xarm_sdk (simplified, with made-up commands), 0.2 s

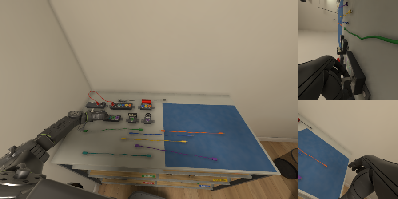R 344 -421 370, 0 0 -100, 100 1 0, 81, tips 13 -10 103, 18 89 104, 3 90 105, -11 90 102, -24 88 86. L 526 421 25, 70 0 -71, -13 98 -13, 0, tips 9 -34 89, 15 -49 94, 6 -38 52, -8 -37 47, -19 -35 43. Base. Head 13 46. Camera 131 14 683, 68 15 -72, 22 -98 0
right.set_servo_cartesian([343.8, -421.5, 370.1, 179.7, -0.1, 90.4])
right.set_gripper_position(850)
right.move_thumb(12.5, -10.4, 103.3)
right.move_index(17.7, 89.0, 104.3)
right.move_middle(3.3, 89.6, 105.3)
right.move_ring(-10.5, 89.9, 102.2)
right.move_little(-23.7, 87.9, 85.7)
left.set_servo_cartesian([526.1, 421.2, 24.6, -169.3, 43.5, -164.9])
left.set_gripper_position(0)
left.move_thumb(9.4, -33.7, 89.2)
left.move_index(15.1, -48.5, 94.2)
left.move_middle(5.5, -37.8, 52.2)
left.move_ring(-8.2, -36.8, 46.6)
left.move_little(-18.6, -34.8, 42.9)
base.move(0.0, 0.0, 0.0)
head.move(12.6, 45.8)

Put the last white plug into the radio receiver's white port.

right.set_servo_cartesian([344.0, -420.1, 370.7, 179.7, 0.0, 90.4])
right.move_thumb(12.5, -10.3, 103.3)
right.move_index(17.8, 89.0, 104.3)
right.move_ring(-10.6, 89.9, 102.2)
left.set_servo_cartesian([521.5, 423.5, 16.2, -168.8, 43.0, -164.5])
left.set_gripper_position(1)
left.move_thumb(18.7, -57.3, 70.3)
left.move_index(22.2, -20.2, 67.1)
left.move_middle(5.5, -37.6, 52.2)
left.move_ring(-8.3, -36.9, 46.4)
left.move_little(-18.3, -34.7, 43.1)
base.move(0.1, 0.0, 0.0)
